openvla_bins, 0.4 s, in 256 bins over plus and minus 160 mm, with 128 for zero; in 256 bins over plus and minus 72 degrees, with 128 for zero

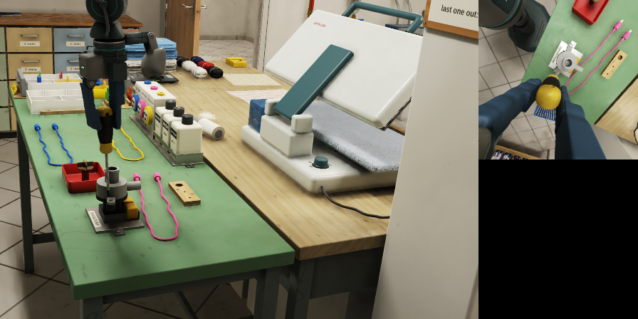R -268 -78 1266, -3 94 35, 80 -19 57, 31. Base. Camera 640, 8 -94 -35

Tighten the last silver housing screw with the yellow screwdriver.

104 120 135 134 51 100 0 128 128 128
